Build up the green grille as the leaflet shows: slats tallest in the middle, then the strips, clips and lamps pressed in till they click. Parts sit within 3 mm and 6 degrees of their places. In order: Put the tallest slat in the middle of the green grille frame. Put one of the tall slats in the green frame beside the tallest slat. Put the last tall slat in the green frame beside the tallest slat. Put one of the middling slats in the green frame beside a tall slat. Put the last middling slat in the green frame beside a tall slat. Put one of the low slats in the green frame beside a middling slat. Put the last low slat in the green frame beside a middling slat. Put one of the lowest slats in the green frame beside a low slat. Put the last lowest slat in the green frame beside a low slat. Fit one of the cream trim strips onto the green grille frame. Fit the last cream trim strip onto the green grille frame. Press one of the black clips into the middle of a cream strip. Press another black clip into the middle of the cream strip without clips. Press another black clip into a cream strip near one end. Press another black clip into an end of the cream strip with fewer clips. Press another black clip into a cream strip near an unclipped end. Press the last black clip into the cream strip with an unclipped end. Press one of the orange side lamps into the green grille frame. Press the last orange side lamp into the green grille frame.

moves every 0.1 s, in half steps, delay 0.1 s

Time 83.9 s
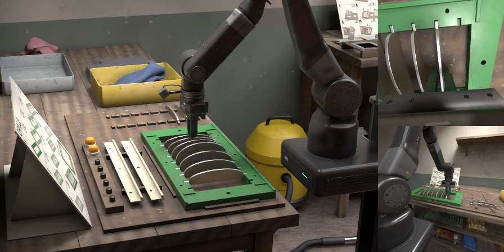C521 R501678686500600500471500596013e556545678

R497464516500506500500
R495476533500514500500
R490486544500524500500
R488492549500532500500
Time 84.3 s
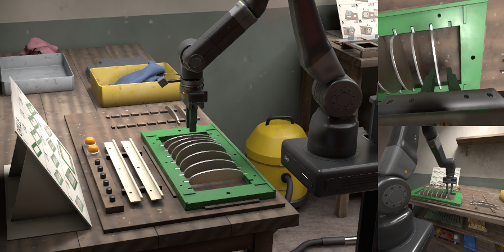C521 R500671690500600500476500597024e561543680

R490498550500536500500
R490500550500536500500
R490500550500536500500
R490500550500536500500
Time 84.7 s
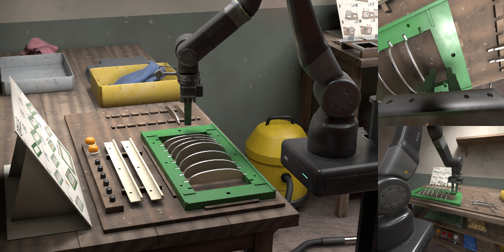C521 R497670701500600500502500600024e558544685

R490500550502536501500
R490502550502536501500
R490502550500536500500
R490502550500536500500
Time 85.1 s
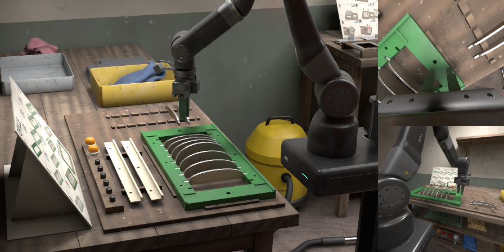C521 R495671711500600500526500596024e555545690

R490502550502536501500
R490502550502536501500
R490502550500538500500
R490504550500538500500
